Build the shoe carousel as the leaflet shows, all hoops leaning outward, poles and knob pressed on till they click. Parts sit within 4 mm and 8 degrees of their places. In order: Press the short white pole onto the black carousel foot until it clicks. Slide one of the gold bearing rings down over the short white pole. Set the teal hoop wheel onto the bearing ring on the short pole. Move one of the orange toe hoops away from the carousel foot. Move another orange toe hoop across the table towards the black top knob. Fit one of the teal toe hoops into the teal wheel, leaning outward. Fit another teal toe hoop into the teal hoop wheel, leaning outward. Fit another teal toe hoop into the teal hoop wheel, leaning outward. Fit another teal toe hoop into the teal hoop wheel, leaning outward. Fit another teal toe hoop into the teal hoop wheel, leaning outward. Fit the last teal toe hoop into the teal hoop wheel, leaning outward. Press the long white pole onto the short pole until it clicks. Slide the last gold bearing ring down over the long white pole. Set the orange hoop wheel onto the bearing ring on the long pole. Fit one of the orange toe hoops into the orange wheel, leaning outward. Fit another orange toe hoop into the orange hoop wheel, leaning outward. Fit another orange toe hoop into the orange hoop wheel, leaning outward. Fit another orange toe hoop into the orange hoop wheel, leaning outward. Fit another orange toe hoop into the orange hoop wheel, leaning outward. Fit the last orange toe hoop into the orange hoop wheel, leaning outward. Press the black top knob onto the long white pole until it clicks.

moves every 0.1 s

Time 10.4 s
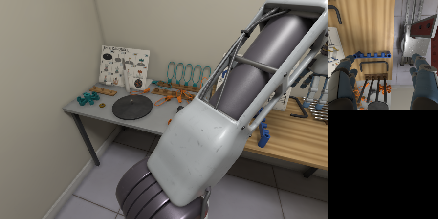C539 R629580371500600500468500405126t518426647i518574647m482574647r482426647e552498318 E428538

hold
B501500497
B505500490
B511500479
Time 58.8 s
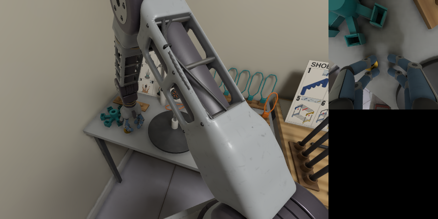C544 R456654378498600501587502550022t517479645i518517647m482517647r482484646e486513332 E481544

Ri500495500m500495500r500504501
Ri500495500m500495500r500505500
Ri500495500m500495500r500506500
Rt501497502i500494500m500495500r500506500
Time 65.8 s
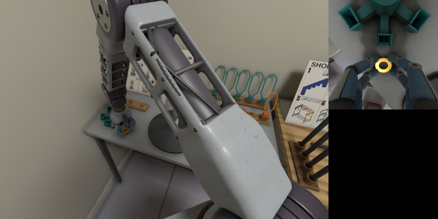C544 R446655372499600500576500564018t518483647i518517647m482521647r482480647e479515329 E481544

Rt500504499i500496499m500495499r500505499
Rt500508497i500492497m500490497r500510497
Rt500511496i500488495m500486495r500515495
hold
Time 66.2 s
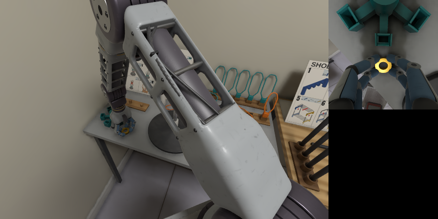C544 R446655372500600500577500564011t519487646i518515646m482520646r482482646e479515329 E481544

Rt500507497r500513496
Rt499507497
hold
R502502499
R504491500
R509476500500501500500
R519462501501504501500
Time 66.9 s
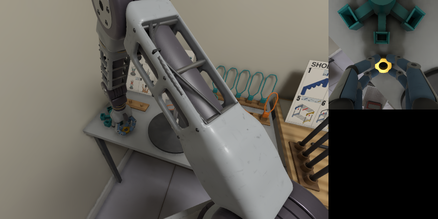C545 R447651372500600500577500563011t519487645i518514646m482519646r482482646e481512327 E481544

R530456501501507501500
R537455501501508500500
R538456500501509500500
R539457500501509500500
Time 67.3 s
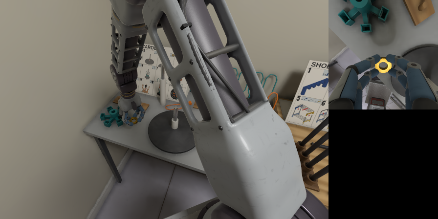C545 R461634372499600502584500555011t519487645i518514646m482519646r482482646e494497321 E481544

R541458500501509501500
R543461500501510501500
R546464500501511501500
R549470501500512500500
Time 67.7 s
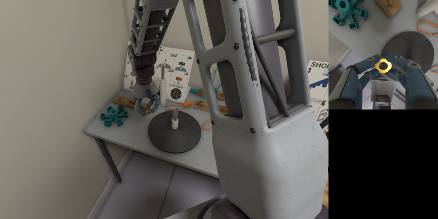C544 R476619372498600504590500544011t519487645i518514646m482519646r482482646e508485311 E481544

R552476501500513499500
R553485503499514499500
R552492503498514499500
R543500503497512499500
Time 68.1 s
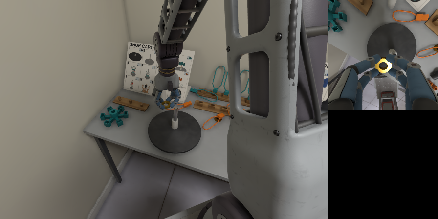C545 R500610373499600503597501524011t519487645i518514646m482519646r482482646e519480307 E481544

R532504502497508498500
R517505501498504499500
R506503501499502499500
R500500500
